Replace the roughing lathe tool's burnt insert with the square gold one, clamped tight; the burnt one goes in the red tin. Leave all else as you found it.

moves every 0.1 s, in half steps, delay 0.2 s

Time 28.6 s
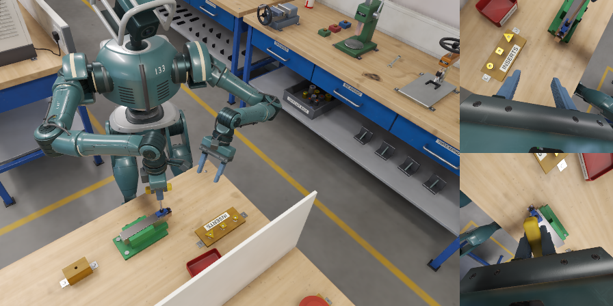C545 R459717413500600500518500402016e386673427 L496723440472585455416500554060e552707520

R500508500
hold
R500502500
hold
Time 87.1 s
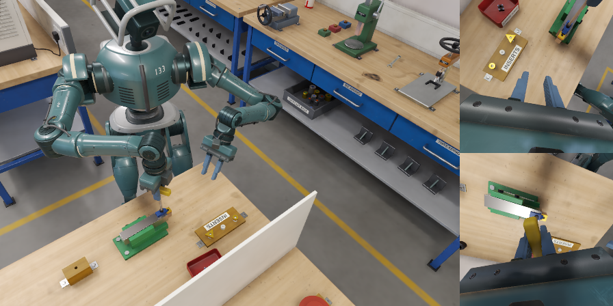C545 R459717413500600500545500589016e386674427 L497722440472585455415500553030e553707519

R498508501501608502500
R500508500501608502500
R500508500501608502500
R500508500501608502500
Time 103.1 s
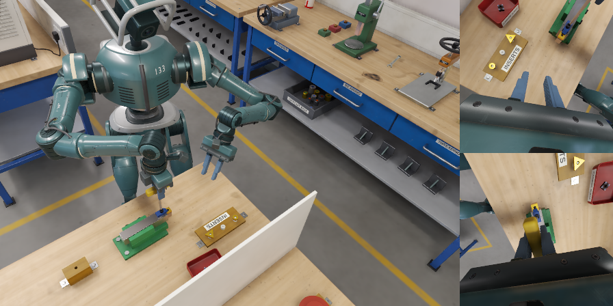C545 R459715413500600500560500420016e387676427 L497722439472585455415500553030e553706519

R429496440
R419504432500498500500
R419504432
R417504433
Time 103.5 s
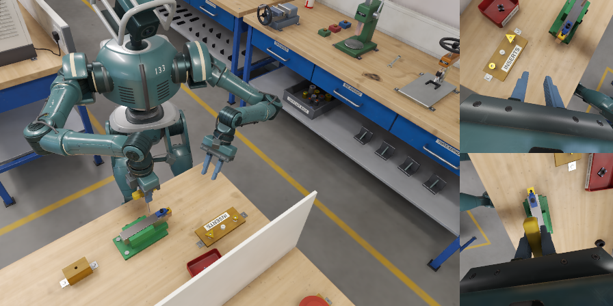C545 R448712405500600500561500421016e379671427 L497722440472585455415500553030e553706520

R416504432498498501500
R418504431
R419504432500498500500
R419506432
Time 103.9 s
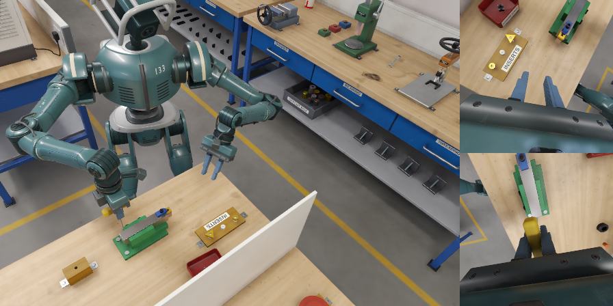C545 R433713392500600500562500421016e367672427 L497722440472585455415500553030e553706520

R419510432
R426530440
R438548449498498501500
R457552463
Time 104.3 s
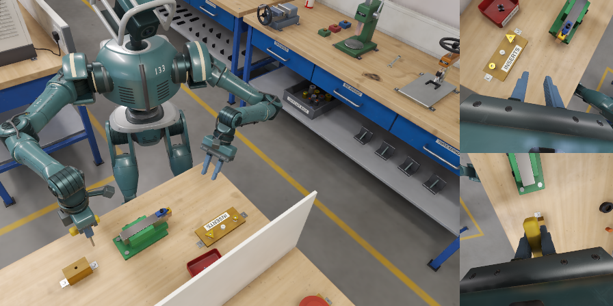C545 R412714375500600501563500422016e361672428 L497722439472585455415500553030e553706520

R476542480
R490524492
hold
R500500500
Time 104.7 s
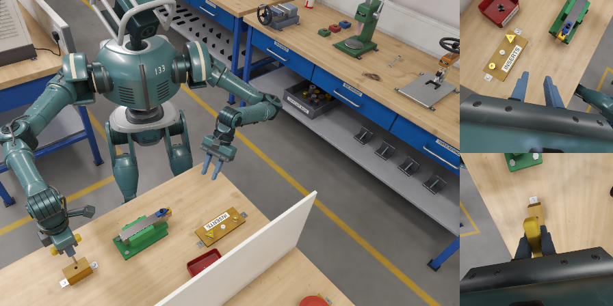C545 R402724367500600500563500423016e360676428 L497722439472585455415500553030e553706520

hold
hold
R500504500
R497508499
R496510498
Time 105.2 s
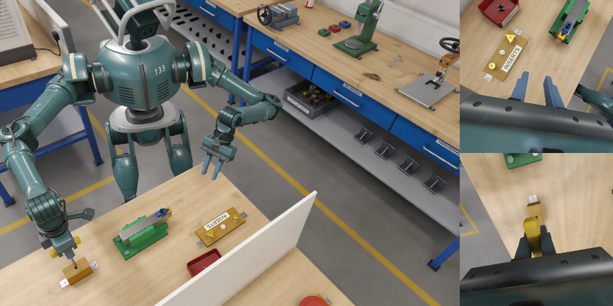C545 R402725367500600500563500423016e360677428 L497722439472585455415500553030e553706519

R497510499
R500510500
R500510500
R500510500
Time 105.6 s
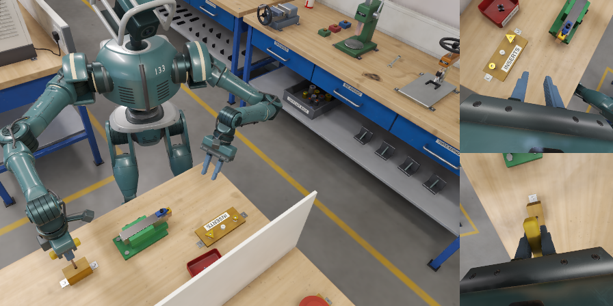C545 R401728367500600500563500423016e359678428 L497722439472585455415500553030e553706519

hold
R500502500
hold
hold
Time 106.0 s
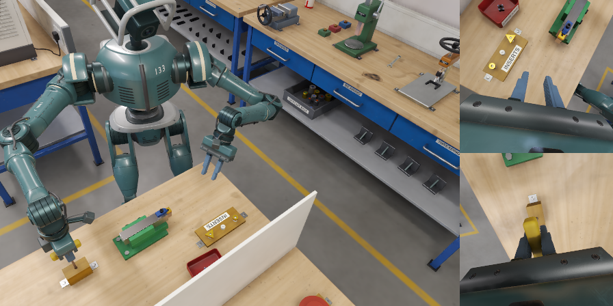C545 R401729367500600500563500423016e359679428 L497722439472585455415500553030e553706519

R501514502
R501530502
R500536500
R500532500
R500524500
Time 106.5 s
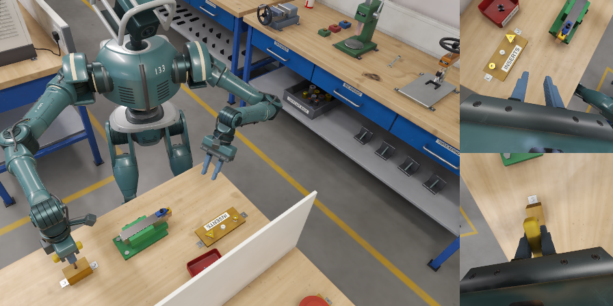C545 R402733367500600500563500423016e359680428 L497722439472585455415500553030e553706519

R500518500
hold
hold
hold
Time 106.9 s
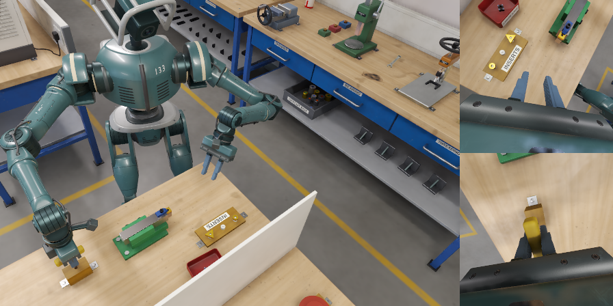C545 R401738367500600500563500423016e359683428 L497722439472585455415500553030e553706519

hold
R500500500500500500528
hold
hold
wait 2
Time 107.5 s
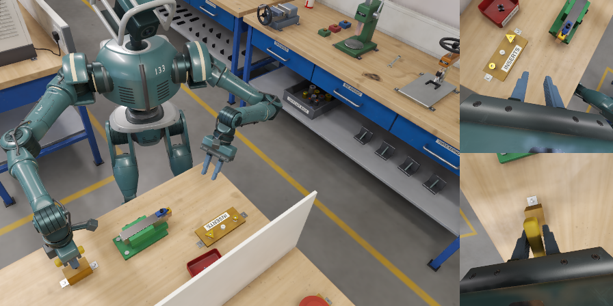C545 R402738367500600500563500423029e359683428 L497722439472585455415500553030e553706519

hold
R500496500
R500472500
R500446500499500498500
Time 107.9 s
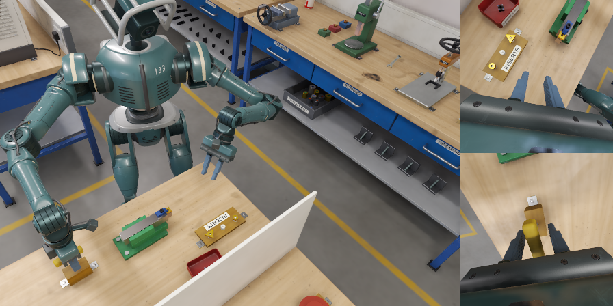C545 R401738367500600500563500423044e359683428 L497722439472585455415500553030e553706519

R499422505496500498500
R497414514489500497500
R494430525479500496500
R493454535471500494500
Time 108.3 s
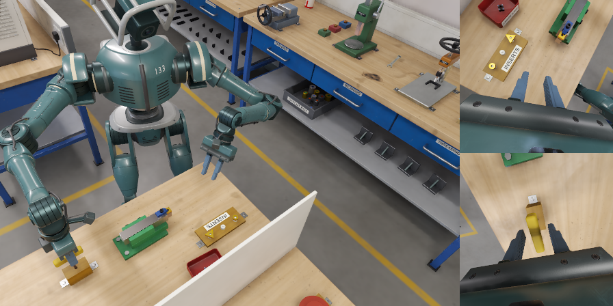C545 R401728367501600499563498423044e358678429 L497722439472585455415500553030e553706520

R493466539465500493500
R493470539467500492500
R495474531473500493500
R497482523481500495500
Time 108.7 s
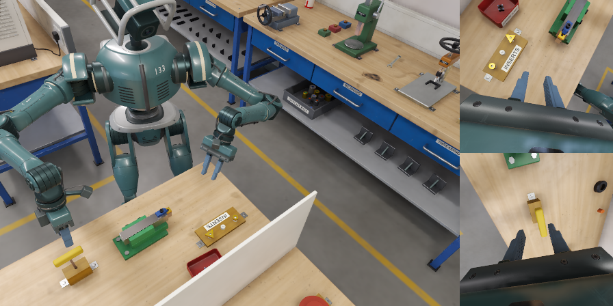C545 R400716374504597478563480425044e342675434 L497722439472585455415500553030e553706520

R500492512
hold
hold
hold
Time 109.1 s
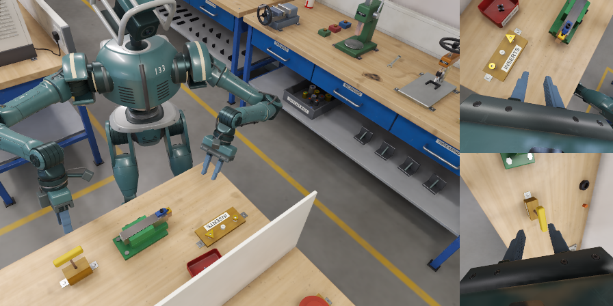C545 R399711379507593463562467429044e334675439 L497722440472585455415500553030e553706520

hold
hold
hold
hold
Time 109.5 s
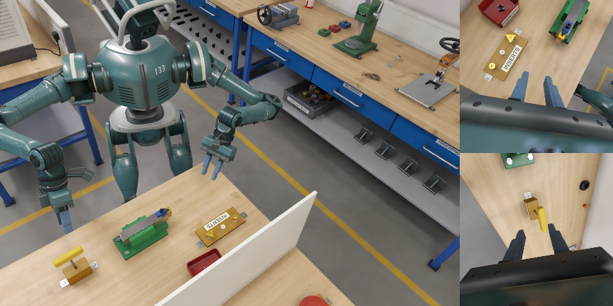C545 R399711379507593463562467429044e334675439 L497722440472585455415500553030e553706520

hold
hold
hold
hold
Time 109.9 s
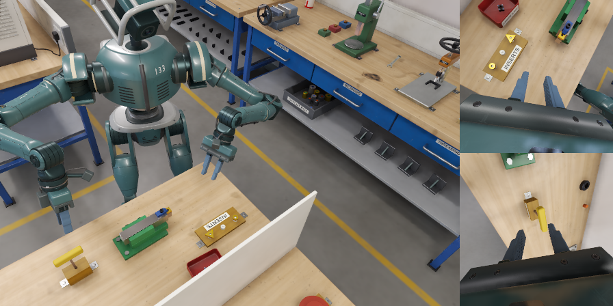C545 R399712379507593464562467429044e334675439 L497722439472585455415500553030e553706519

done
